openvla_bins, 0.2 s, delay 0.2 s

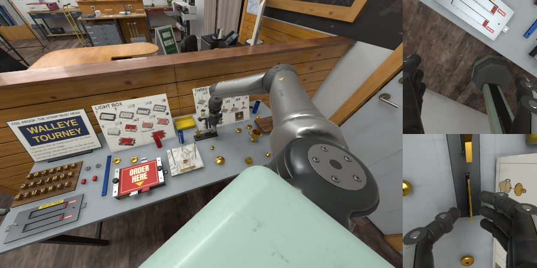R 69 -35 913, -3 57 82, -30 -79 54, 27, tips 0 -23 145, 23 22 146, 0 22 146, -23 22 146. L -634 267 353, 0 66 75, 70 -54 47, 126, tips 0 76 145, 23 -74 147, 0 -74 147, -23 -74 147. Base. Camera 734, 0 -66 -75

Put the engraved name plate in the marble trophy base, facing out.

127 134 139 128 128 128 38 128 131 128 128 125 128 128 126 128 128 126 128 128 128 128 128 128 128 255 128 128 128 128 128 128 128 128 128 128 128 128 128 128 128
